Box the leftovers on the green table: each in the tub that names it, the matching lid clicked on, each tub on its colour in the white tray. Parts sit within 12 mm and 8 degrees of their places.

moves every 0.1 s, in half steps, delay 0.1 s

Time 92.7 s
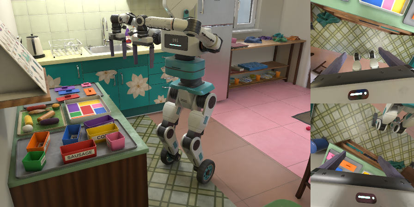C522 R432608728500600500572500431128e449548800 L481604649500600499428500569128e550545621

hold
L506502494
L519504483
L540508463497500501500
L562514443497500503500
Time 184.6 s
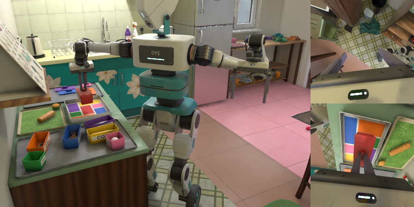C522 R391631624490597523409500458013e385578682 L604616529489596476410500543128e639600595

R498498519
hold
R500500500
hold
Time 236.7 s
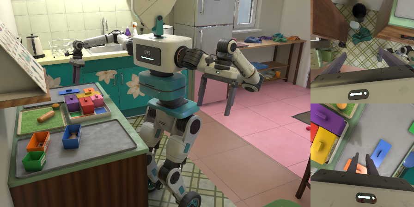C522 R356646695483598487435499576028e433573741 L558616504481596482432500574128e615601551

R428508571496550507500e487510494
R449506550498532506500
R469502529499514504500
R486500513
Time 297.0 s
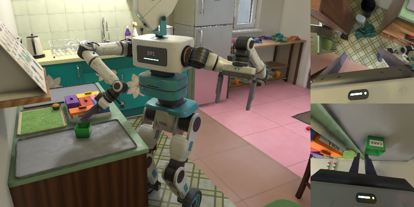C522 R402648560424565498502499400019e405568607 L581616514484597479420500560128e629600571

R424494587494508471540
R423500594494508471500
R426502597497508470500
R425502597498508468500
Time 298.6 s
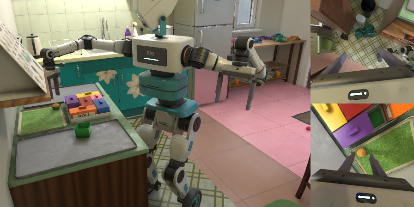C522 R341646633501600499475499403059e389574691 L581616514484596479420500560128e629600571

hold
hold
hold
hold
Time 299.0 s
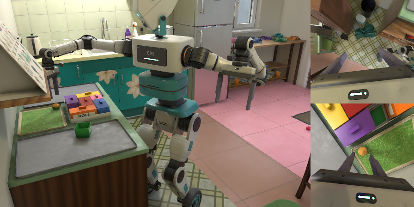C522 R340646634500600500475500403059e389574691 L581616514484597479420500560128e629600571

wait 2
R500512500
R501526498
R501534498
R499538497
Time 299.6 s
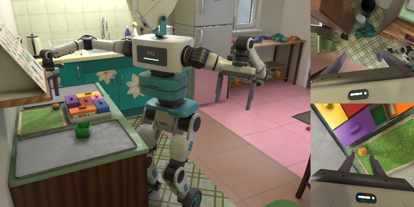C522 R340649634500600500475500403059e388574691 L581616514484597479420500560128e629600571

R498548499
R500552500500498500497
R500542500
R500526500
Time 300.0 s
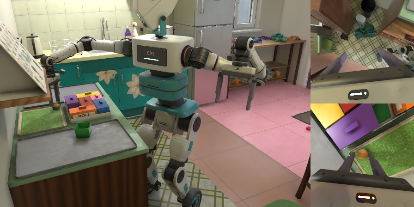C522 R340659633500600500476500403059e388576689 L581616514484597479420500560128e629600571

R500512500500500500496
R500504500500500500497
R500500500
R500500500500500500497
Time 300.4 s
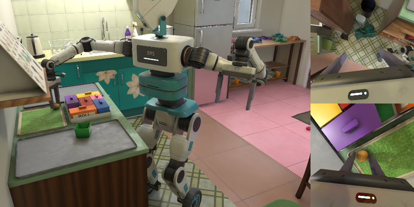C522 R340663633500600500476500403053e387576689 L581616514484597479420500560128e629600571

hold
R500500500500500500497
hold
R500500500500500500497
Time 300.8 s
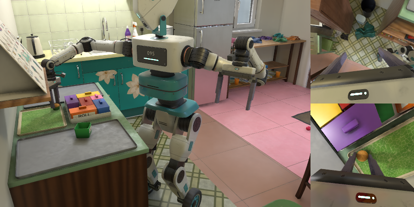C522 R340663633500600500476500403047e387576689 L581616514484597479420500560128e629600571

hold
hold
R500500500500500500497
hold
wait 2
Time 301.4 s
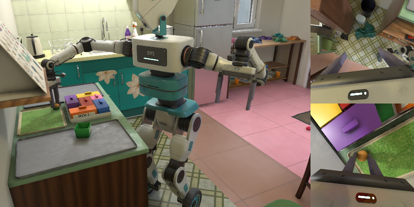C522 R340663633500600500476500403042e387576689 L581616514484597479420500560128e629600571

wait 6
R500482500
R501462498
R506436496
R520420492500504500500
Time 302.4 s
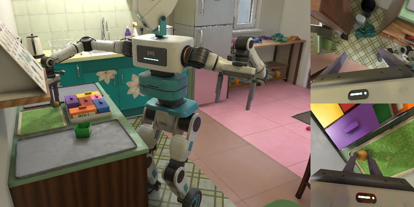C522 R341657633500600500476500403042e388576689 L581616514484597479420500560128e629600571

R553426475500510500500e508486515
R584444457500514500500e507486512
R602462447500514500500
R606476443501514498500
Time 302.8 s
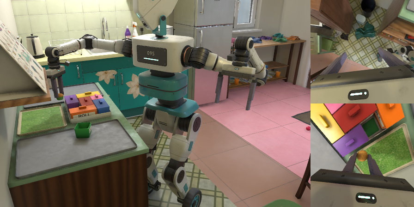C522 R354642626499600500469499405042e389573693 L581616514485597479420500560128e629600571

R606486438501516498500
R605490431501516498500
R599494422499518497500
R590496413499518497500e482462424
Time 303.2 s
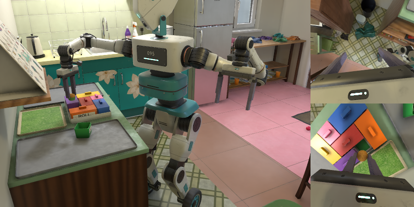C522 R377639612499600501458500409042e388571688 L581616514485597479420500560128e629600571

R579498403499518497500e484458405
R569498396498518499500e489464390
R565504391498518499500e497472385
R561506390498518499500e505480382
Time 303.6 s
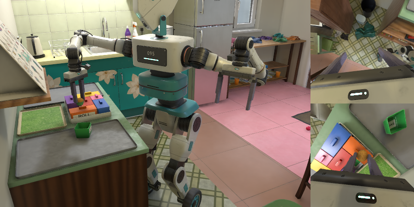C522 R393638591499600501446500416042e384563668 L581616514485597479420500560128e629600571

R560510391499518497500e514484385
R561512394498516499500
R556512400498514499500
R550512413498514499500
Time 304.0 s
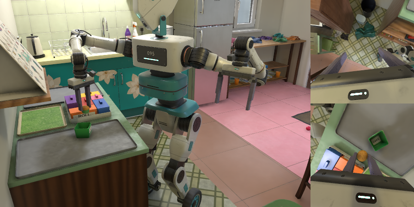C522 R406641568500600501435501424042e387559642 L581616514485597479420500560128e629600571

R535508437
R520504463
R508502484
hold
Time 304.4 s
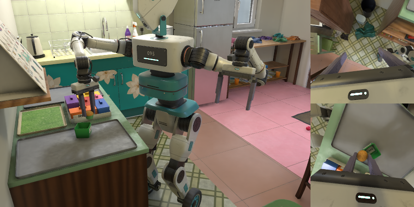C522 R413642556500600501432501427042e393560627 L581616514485597479420500560128e629600571

hold
hold
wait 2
R500500500500502500500
hold
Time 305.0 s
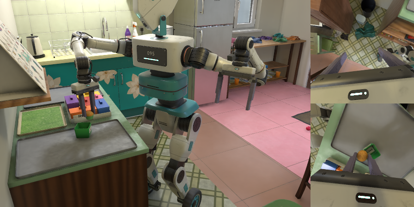C522 R413642556500600500432500427042e393560627 L581616514484597479420500560128e629600571

hold
R489506490
R477516478
R466528465500502500500
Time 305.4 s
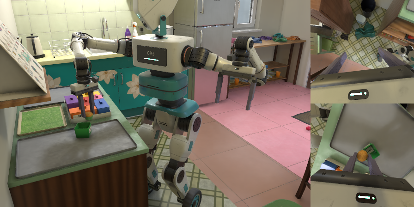C522 R411643555500600500431500428042e393560626 L581616514484596479420500560128e629600571

R463538462
R475546474
R489548490
R496538498
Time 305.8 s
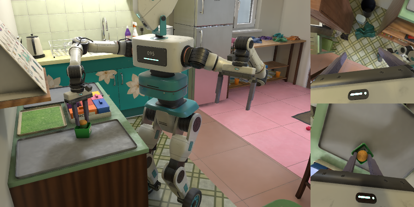C522 R405652548500600501430501428042e395566620 L581616514484597479420500560128e629600571

R500524500497500501503
R500510500
hold
R500500500
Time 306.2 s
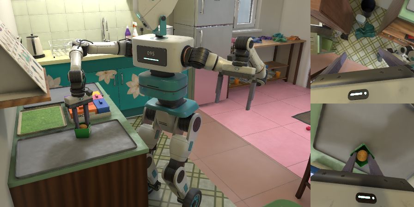C522 R405656548500600500430500428045e394569620 L581616514484596479420500560128e629600571

hold
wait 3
R500484500
R502468505
R514460527e492466525
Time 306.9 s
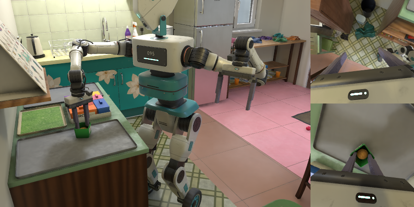C522 R405655548500600500430500428045e394569620 L581616514484597479420500560128e629600571

R524464550
R528476561
R527490558
R516496535
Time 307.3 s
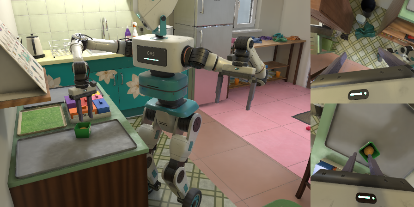C522 R410648557500600499430499428045e391562628 L581616514484597479420500560128e629600571

R505500512
hold
R500500500503500499483
hold
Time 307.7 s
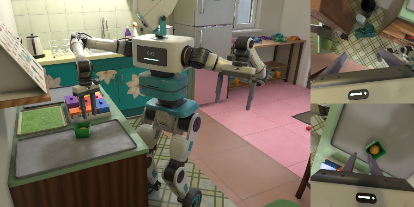C522 R412648562500600499430499428045e390561632 L581616514484597479420500560128e629600571

hold
hold
hold
hold
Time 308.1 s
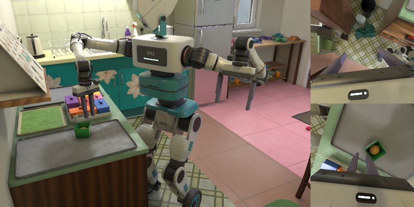C522 R412648562500600500430500428028e390561631 L581616514484597479420500560128e629600571

B500500502
B500500509
B500500518
B500500527
R501500498 L502500501 B500500536
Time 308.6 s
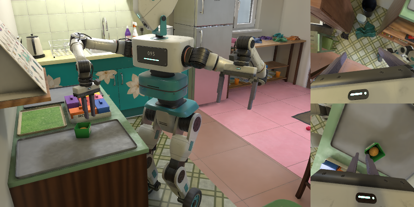C522 R414648559500600500432500426028e390562628 L585616516485597478418500558128e631600574

B500500545
L502500501 B500500552
B500500559
B500500565
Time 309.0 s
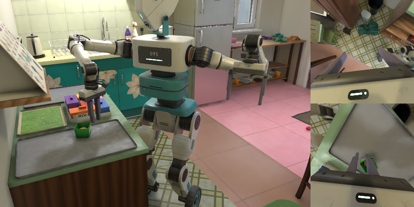C522 R425648546500600500443500418028e392562611 L600616526488597477412500547128e638600590

R503500500 L502500501 B500500571
B500500575
B500500577
B500500579
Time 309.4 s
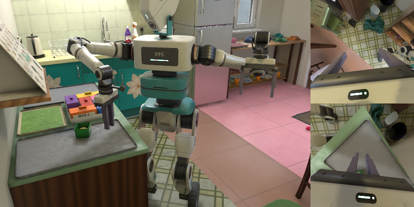C522 R446648529500600500461500408028e400562585 L621616547493596475404500527128e644601617

B500500580
B500500580
B500500579
B500500577
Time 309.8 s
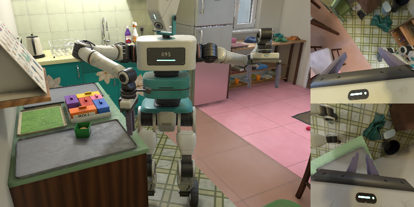C522 R474648515500600500485500401028e416562559 L639616575499596474400500503128e645601649

B500500573
B500500568
B500500562
B500500556
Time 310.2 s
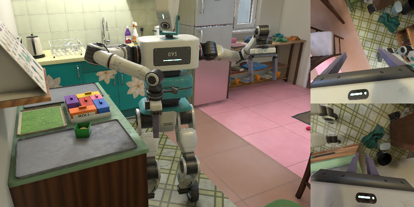C522 R501648509500600500507500400028e435562539 L649616604505596474402500480128e638601677

B500500549
R498500498 L500500498 B500500541
B500500532
B500500523
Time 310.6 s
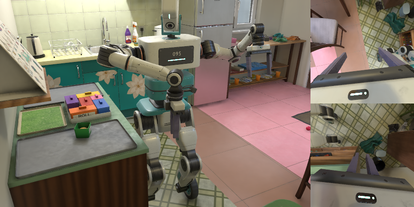C522 R521648508500600500522500403028e451562527 L653616625509596475406500466128e630601696

B500500514
R498500500 L500500498 B499500506
B492500501
B480500499
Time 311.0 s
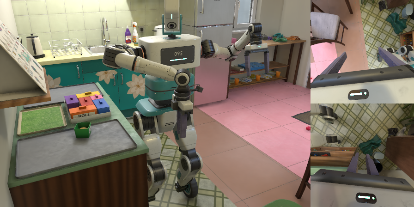C522 R527648508500600500527500404028e456562525 L653616631510596476408500461128e627600701

B466500500
B455500500
B446500500
B441500500
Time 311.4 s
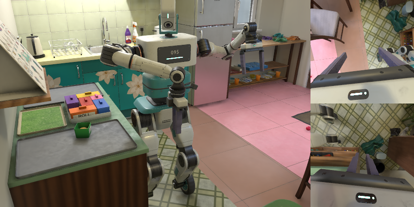C522 R521648520500600500527500404028e450562537 L648616643510597476408500461128e622600713

B438500501
B439500501
B442500500
B449500500
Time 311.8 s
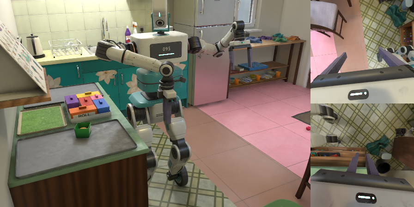C522 R511648545500600500527500404028e440562561 L637616668510596476408500461128e612600738

B458500500
B470500500
B483500500
B495500498
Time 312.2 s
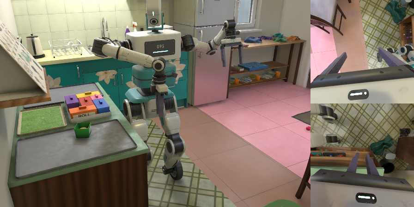C522 R503647563500600500527500404028e432562579 L630616686511596476408500461128e604600755

B501500491
B501500479
R498500500 L500500498 B500500467
B499500456
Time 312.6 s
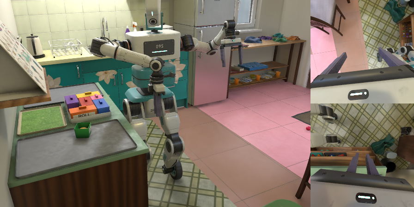C522 R499648563500600500524500403028e429562582 L629616682510596476407500464128e606600753

L500500498 B499500446
R498500500500502500500 B500500437
R498500500 B500500431
L499500498 B500500427
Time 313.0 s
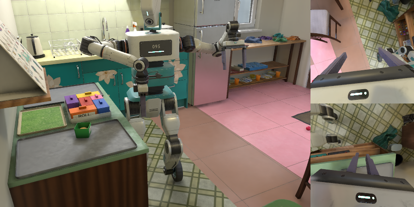C522 R479648564500600500508500400028e412562593 L626616660506597474402500479128e615600734

B500500424
B500500424
B500500425
B500500429
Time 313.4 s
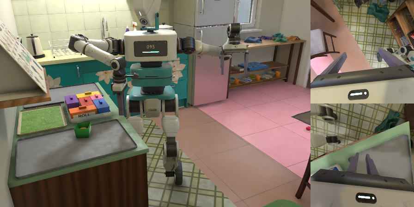C522 R450648570500600500485500401028e392562614 L616616630500597474400500502128e621600705

B500500435
B500500442
B500500451
L501500502 B500500461
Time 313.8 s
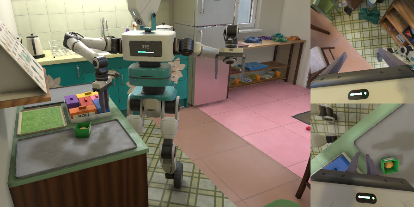C522 R427648581500600500465500406028e379562636 L601616607495597475402500522128e622600679

B500500473
R501500499 L501500501 B500500485
R503500497500498500500 L501500501
L501500501
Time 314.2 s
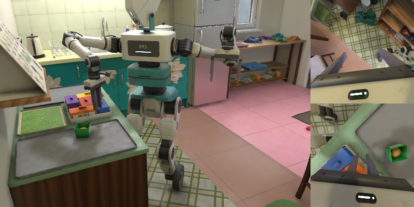C522 R418648587500600500457500410028e374562646 L593616598492597475405500531128e620600667

hold
hold
hold
R487496513500506500500
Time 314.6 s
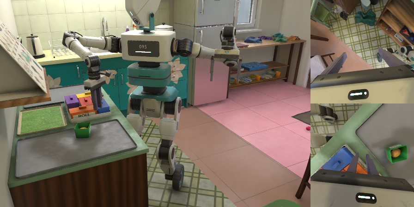C522 R418648587500600500458500409028e375562646 L594616598492597475405500530128e620600668

R472492528499516501500
R447486552497528503500
R429484570499536504500
R416484580499542504500
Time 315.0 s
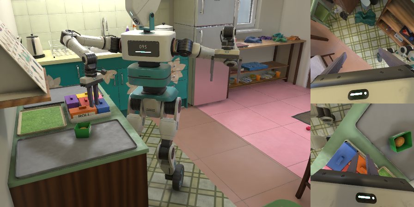C522 R410645595499600499445498417028e369560653 L594616598492597475405500531128e620600668

R412488587499546504500
R410490589497546503500e455510617
R410494589497546503500
R412496587497546506500
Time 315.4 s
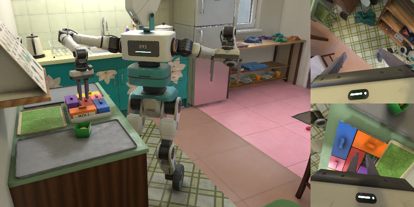C522 R390643614496600497420495440028e358562677 L594616598492596475405500531128e620600668

R410500589497546506500
R409502587496548504500
R409502590496548504500
R409502590496546504500
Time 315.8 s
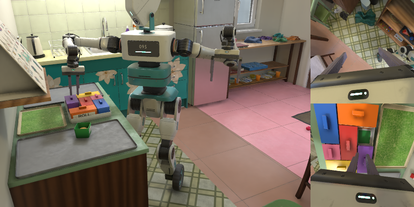C522 R371643633492600495404491472028e354573705 L594616598492596475405500531128e620600668

R409504587496546504500
R408506589496546504500e539574585
R408504589494546503500e545570574
R408504589494546503500e546548570
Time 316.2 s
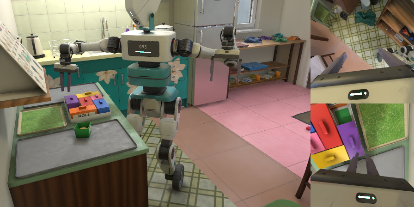C522 R352644652488599494401489507028e360589728 L594616598492597475405500531128e620600667

R406504590494546503500e543528561
R406504590493546504500e541524550
R406504587493546504500e537524540
R406504587491546503500e531520528
